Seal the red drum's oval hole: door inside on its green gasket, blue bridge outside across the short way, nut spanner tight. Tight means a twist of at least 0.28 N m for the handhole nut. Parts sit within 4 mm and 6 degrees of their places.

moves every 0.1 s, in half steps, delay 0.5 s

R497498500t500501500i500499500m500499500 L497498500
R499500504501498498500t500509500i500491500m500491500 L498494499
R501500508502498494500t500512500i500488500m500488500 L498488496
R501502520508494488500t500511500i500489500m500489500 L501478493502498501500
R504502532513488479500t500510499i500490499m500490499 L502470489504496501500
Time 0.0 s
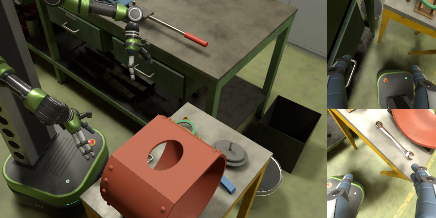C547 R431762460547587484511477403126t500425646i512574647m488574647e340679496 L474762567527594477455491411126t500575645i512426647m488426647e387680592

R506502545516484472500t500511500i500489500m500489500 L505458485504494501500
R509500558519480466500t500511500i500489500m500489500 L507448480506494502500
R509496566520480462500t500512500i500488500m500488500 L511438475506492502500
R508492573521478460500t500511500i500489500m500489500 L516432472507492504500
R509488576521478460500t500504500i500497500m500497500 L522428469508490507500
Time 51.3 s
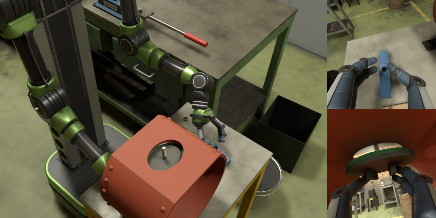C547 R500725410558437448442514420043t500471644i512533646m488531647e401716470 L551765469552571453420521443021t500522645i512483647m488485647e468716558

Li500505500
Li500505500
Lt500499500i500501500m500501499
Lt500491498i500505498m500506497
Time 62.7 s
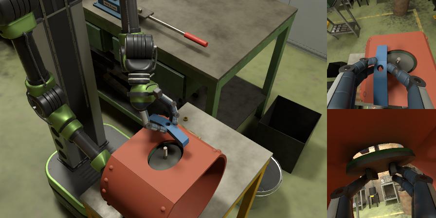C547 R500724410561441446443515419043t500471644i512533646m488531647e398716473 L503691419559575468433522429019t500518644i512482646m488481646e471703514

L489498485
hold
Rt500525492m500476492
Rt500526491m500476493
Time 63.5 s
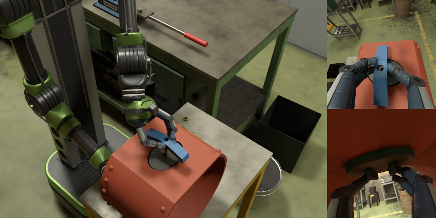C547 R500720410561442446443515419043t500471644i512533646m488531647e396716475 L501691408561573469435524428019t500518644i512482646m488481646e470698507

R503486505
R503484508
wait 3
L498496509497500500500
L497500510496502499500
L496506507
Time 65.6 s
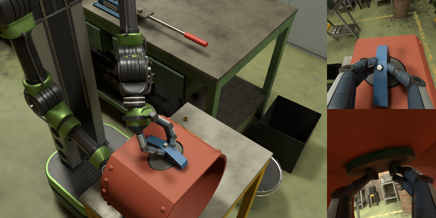C547 R500720410561442445443516420043t500473643i512534646m488532647e395716475 L501700408561573468434523428019t500518644i512483646m488481646e469702512

Lt500523507i500478506m500482505
Lt500549504i500449503m500460505
L500500506t500548501i500448499m500455501
R502486504 Lt500534495i500466495m500461495
Lt500517494i500484495m500477494
hold
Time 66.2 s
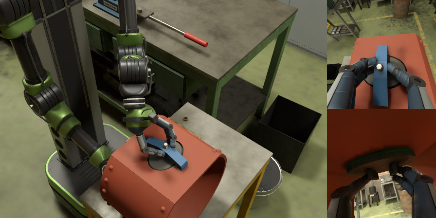C547 R500720410561442445443516420043t500473643i512534646m488532647e395716475 L501700408561572467434523428026t500522647i512479648m488478648e469702512

hold
L499484504t500492500i500508500m500508500
L499468504t500487500i500512500m500512500
L499444507t500488500i500511500m500511500
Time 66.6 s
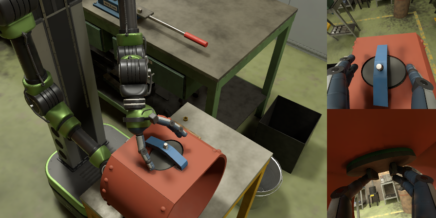C547 R500720410561442445443516420043t500473643i512534646m488532647e395716475 L501701408561573467434523428123t500571647i512430648m488431648e469702512

L501428517t500489499i500510499m500510499
L505434546501494508500t500488500i500510500m500511500
L512450579501486517500t500488500i500511500m500511500
L518472611502480525500t500487499i500512500m500512500
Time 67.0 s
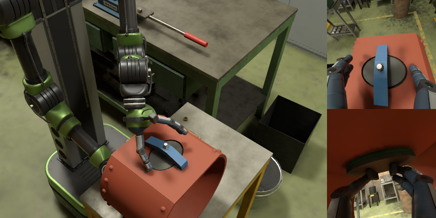C547 R500720410561442445443516420043t500473643i512534646m488532647e395716475 L501699408561573467434523428116t500567646i512434647m488434647e469702512

L524488632501478530500t500488494i500511497m500511496
L525496643502476531500t500488489i500511492m500511492
L527502647504474532500t500487486i500512487m500513486
L527508647504474532500t500488489i500512486m500512487
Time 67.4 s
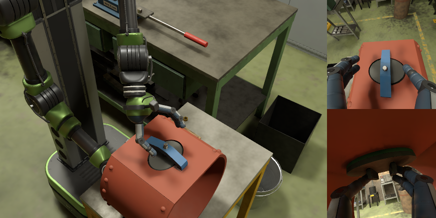C547 R500720410561442446443516420043t500473643i512534646m488532647e395716475 L501689414559575469435520426089t500553645i512447647m488447647e471700509

L528518645504474535500t500489494i500511491m500511492
L529530644505476534500t500496498i500504498m500504498
L530540640505478531500t500494497i500505498m500505498
L531552635506484524500t500497499i500504499m500504499
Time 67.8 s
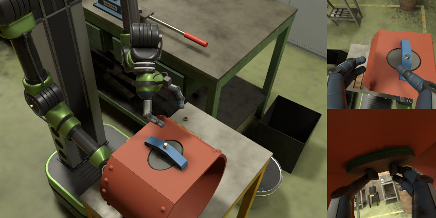C547 R500720410561442446443516420043t500473643i512534646m488532647e395716475 L505688435548584476443510419058t500537636i512462640m488462639e474705518

L531562630506490518500t500495498i500505498m500505498
L532574622505496512500t500489495i500509497m500509497
L531582617505498510500t500498500i500502500m500502500
L531590611505500510500t500503502m500499501
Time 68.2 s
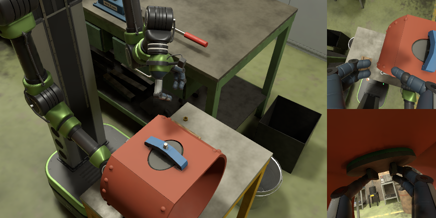C547 R500720410561442446443516420043t500473643i512534646m488532647e395716475 L509693458534592483453501412039t500528629i512471632m488472631e477710531

L531594605505500510500i500497502
L530596603505500510500
L532598601505500510500
L531602598506500508500
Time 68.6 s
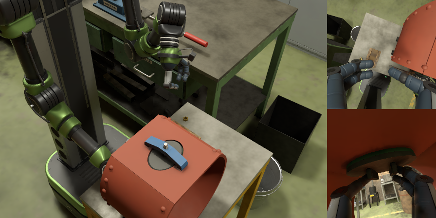C547 R500720410561442446443516420043t500473643i512534646m488532647e395716475 L514705478526596487457499410023t500519626i512479629m488479629e473715549

L528608593506498508500
L523616578506490511500
L517622563507482514500
L513630543505470515500
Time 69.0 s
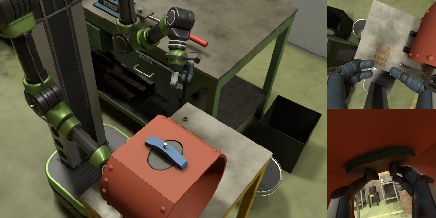C547 R500720410561442446443516420043t500473643i512534646m488532647e395716475 L519721495521597489456499410031t500525629i512476631m488476630e462716563

L509634529506464518500
L504638517506458518500
L501636508506460518500
L499622504504466514500
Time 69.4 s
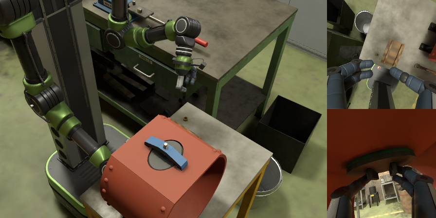C547 R500720411561442446443516420043t500473643i512534646m488532647e395716475 L523740508514599493460499408032t500525629i512476631m488476630e452715568

L497604503502478510500
L500578503502488504500
L500556503
L500532503
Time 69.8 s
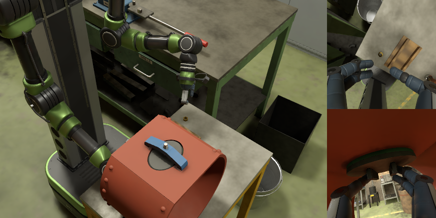C547 R500720411561442446443516420043t500473643i512534646m488532647e395716475 L525762512504600498481499402032t500525629i512476631m488476630e448715569

hold
hold
L497498503
hold
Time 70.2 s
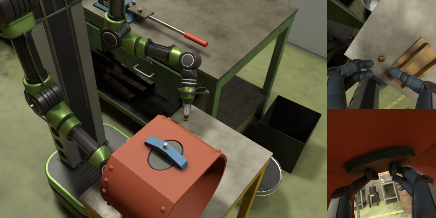C547 R500720411561442446443516420043t500473643i512534646m488532647e395716475 L525778512500600500491500400032t500525629i512476631m488476630e449715569

hold
hold
hold
L499498502
hold
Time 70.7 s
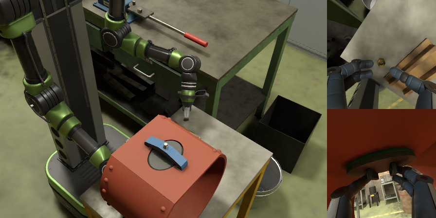C547 R500720411561442446443516420043t500473643i512534646m488532647e396716475 L525780512500600500491500400032t500525629i512476631m488476630e449715569

hold
L497508503498496499500
L496518502498492499500
L496528502500490500500
L496532502500488500500
L497528503
L497524503
L499518504
L499516504
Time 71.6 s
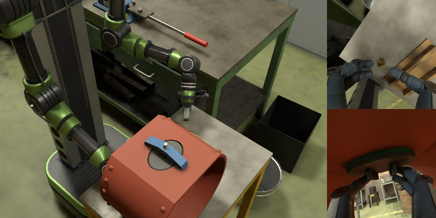C547 R500720411561442446443516420043t500473643i512534646m488532647e396716475 L524781512500600500494500400032t500525629i512476631m488476630e449715569

hold
L499504502
hold
hold
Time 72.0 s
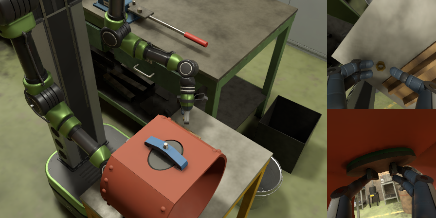C547 R500720411561442446443516419043t500473643i512534646m488532647e396716475 L524786512500600500498500400032t500525629i512476631m488476630e449715569

Lt500501501
hold
Lt500496501i500505500m500505500
hold
Lt500496501i500505500m500505500
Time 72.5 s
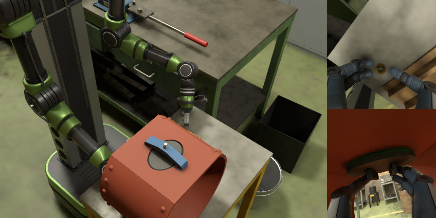C547 R500720411561442446443516419043t500473643i512534646m488532647e396716475 L524788512500600500498500400031t500524629i512476631m488476630e449715569

Lt500496500i500505500m500505500
Lt500495500i500505500m500505500
Li500505500m500505500
Lt500496501i500505500m500505500
Lt500501501i500505500m500502500
Lt500500501i500501499
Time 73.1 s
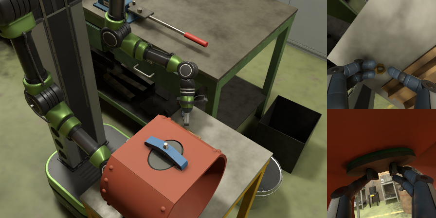C547 R500720411561442446443516419043t500473643i512534646m488532647e396716475 L524788511500600500498500400021t500520629i512482631m488481630e449715569

Lt500498498i500502498m500502498
Lt500497498
Lm500503499
Lt500497499
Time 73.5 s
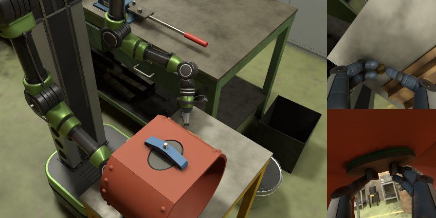C547 R500720411561442446443516419043t500473643i512534646m488532647e396716475 L524788511500600500498500400013t500516629i512486631m488485631e449715569

hold
hold
L499494504
L499488504
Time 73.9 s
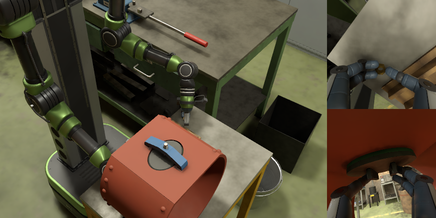C547 R500720411561442446443516419043t500473643i512534646m488532647e396716475 L524788512500600500498500400013t500516628i512486630m488486630e449715569

L497480503
L499474502
L499468502
L500460503
L499440504
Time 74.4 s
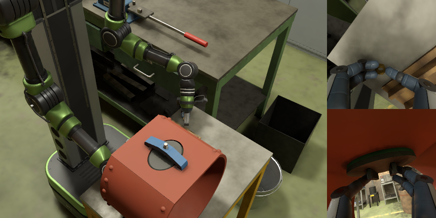C547 R500720411561442446443516419043t500473643i512534646m488532647e396716475 L524788512500600500498500400013t500516628i512486630m488486631e449715569

L499428504
L497440503
L497464503
hold
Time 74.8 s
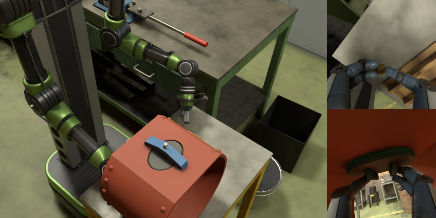C547 R500720411561442446443516419043t500473643i512534646m488532647e396716475 L524784512500600500498500400013t500516629i512486630m488486631e448715570

hold
hold
L500488503498504499500
L500476503497508497500
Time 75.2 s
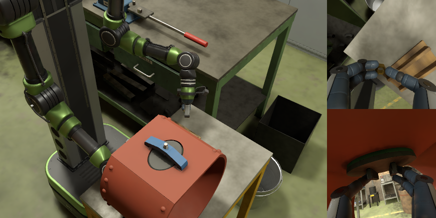C547 R500720411561442446443516419043t500473643i512534646m488532647e396716475 L524774512501600500498500400013t500516629i512486630m488486631e448715570

L497452503497516495500
L497428503498524490500
L497402503496532486500
L496386502496538483500
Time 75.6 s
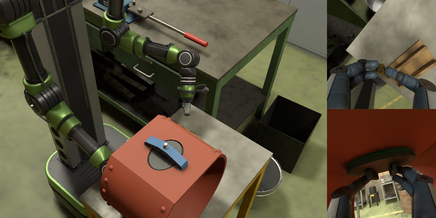C547 R500720411561442446443516419043t500473643i512534646m488532647e396716475 L524773512500600500498500400013t500516629i512486630m488486631e448715570

L494378498496542483500
L491376489496544483500
L487376475496536483500
L481378460496526486500
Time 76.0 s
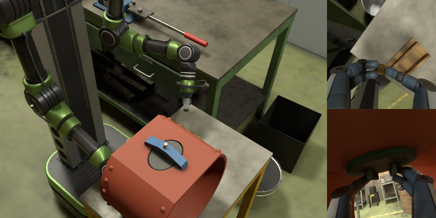C547 R500720411561442446443516419043t500473643i512534646m488532647e396716475 L524765512504600499488499401013t500516629i512486630m488486631e447715570

L476382442495514488500
L472388428495506490500i500502500m500503498
L468394417495502490500
L466396410494500492500
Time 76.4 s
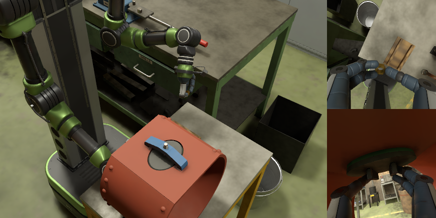C547 R500720411561442446443516419043t500473643i512534646m488532647e396716475 L523742510514599494463499407013t500516629i512486630m488486631e450715569

L465398406494500492500
L465400406494500492500
L463402405494500492500
L463406402494500492500
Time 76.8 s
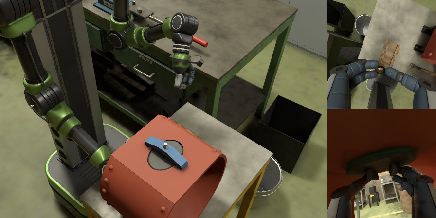C547 R500720411561442446443516419043t500473643i512534646m488532647e396716475 L520724498521597491457500410013t500516629i512486631m488486631e459716565

L464414395494500492500
L463422389495500493500
L467434382499492502500
L467446376502486513500
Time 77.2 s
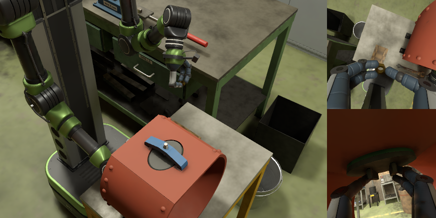C547 R500720411561442446443516419043t500473643i512534646m488532647e396716475 L516709484525596488457500410013t500516629i512486631m488486631e468716556

L469460370505478522500
L469470368506476526500
L472480367508476528500
L473488366508476528500
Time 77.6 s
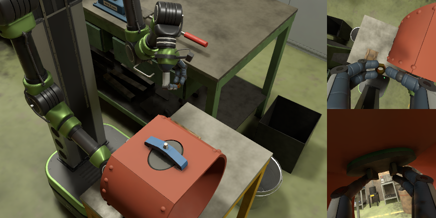C547 R500720411561442446443516419043t500473643i512534646m488532647e395716475 L510696466529595486458500409013t500516629i512486631m488486631e477712538

L476494368506476526500
L476496374505478525500
L482500392503484521500
L489504411501488514500
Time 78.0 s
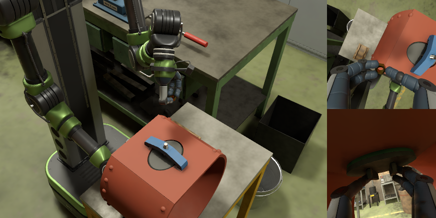C547 R500720411561442446443516419043t500473643i512534646m488532647e395716475 L505689441517598494470499405013t500516629i512486631m488486631e481701513

L495508435
L499510455
L501506477
L501502493
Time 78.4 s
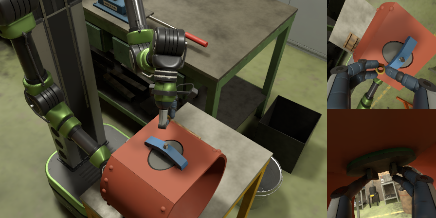C547 R500720411561442446443516419043t500473643i512534646m488532647e395716475 L501689419503600500483501402013t500516629i512486631m488486631e483690499

hold
hold
hold
hold
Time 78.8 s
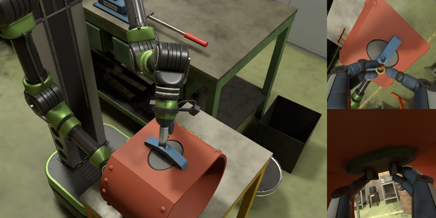C547 R500720411561442446443516419043t500473643i512534646m488532647e395716475 L501690409500600501485501401013t500516629i512486631m488486631e483685494

hold
L498496509
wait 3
L499504504
L499512504
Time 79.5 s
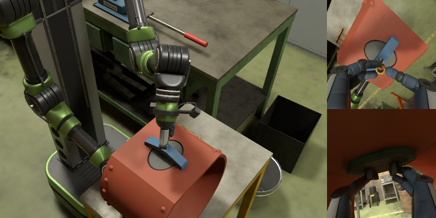C547 R500720411561442446443516419043t500473643i512534646m488532647e395716475 L501691408500600500485500401013t500516629i512486631m488486631e483685494

L499522504
L500526506
L500524506t500498500i500503498
L499520504
L499514504
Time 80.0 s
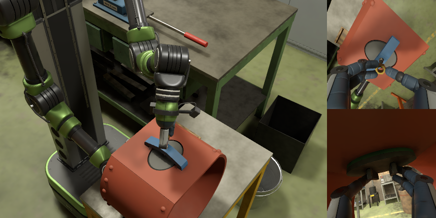C547 R500720411561442446443516419043t500473643i512534646m488532647e395716475 L501691409500600500485500401013t500516629i512486631m488486631e483685494

L498510506
L498508506
L498508506
hold
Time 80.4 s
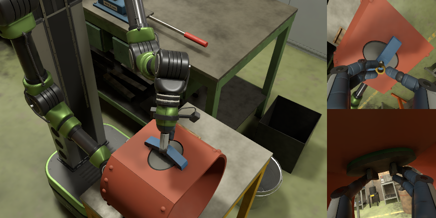C547 R500720411561442446443516419043t500473643i512534646m488532647e395716475 L501696409500600500485500401013t500516629i512486631m488486630e483687496

hold
hold
L499500504500514500500
L499500504500528500500
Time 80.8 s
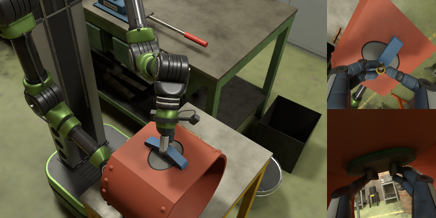C547 R500720411561442446443516419043t500473643i512534646m488532647e395716475 L501698409500600500485500401013t500517629i512487631m488486630e483688497

L499498504500540500500
L499498504500546500500t500496498i500502499
L499498504500548500500
L499498504499550502500
L499498504499550502500
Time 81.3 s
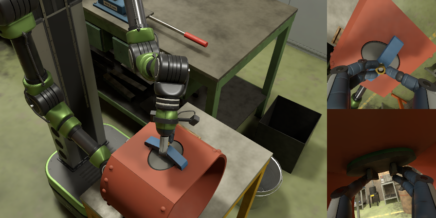C547 R500720411561442446443516419043t500473643i512534646m488532647e395716475 L501698409500600500482500402013t500516629i512487630m488486630e483688497

L500498506499548502500
L500498506498546499500
L499498507498544499500
L498498506500542500500
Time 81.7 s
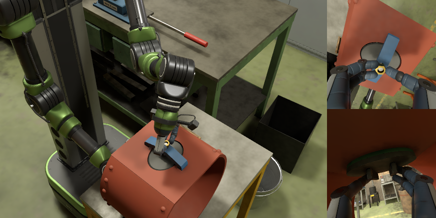C547 R500720411561442446443516419043t500473643i512534646m488532647e395716475 L501698409500600500458500409013t500516629i512486630m488486630e485686496

L498498506500538500500
L499498504500528500500
hold
hold
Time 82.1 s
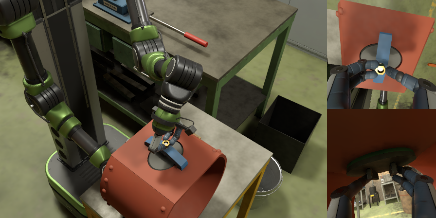C547 R500720411561442446443516419043t500473643i512534646m488532647e395716475 L501698409500600500435500424013t500516629i512486630m488486630e487684494

L500498506
hold
hold
Lt500498499i500501500m500501499
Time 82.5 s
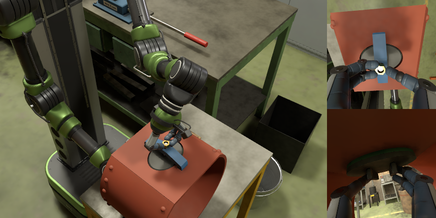C547 R500720411561442446443516419043t500473643i512534646m488532647e395716475 L501698409501600500421500438013t500516629i512486630m488486630e488682493

Lt500499500i500500501m500501500
Lt500502500i500498500m500498500
Lt500503500i500497500m500497500
Lt500504500i500495500m500495500
Lt500508500i500491500m500492500
Lt500516502i500484501m500484501
Lt500522513i500477512m500478513
Lt500524516i500475516m500475516
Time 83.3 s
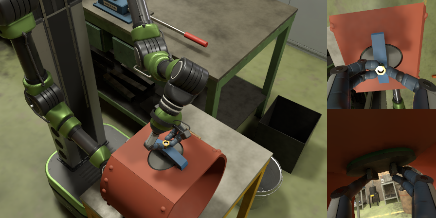C547 R501720411561442446443516419043t500473643i512534646m488532647e395716475 L501699409501600500421500439016t500518629i512485631m488484630e488682493

Lt500523512i500476512m500476512
Lt500523505i500475505m500475505
Lt500526501i500476502m500476502
Li500483501m500483501
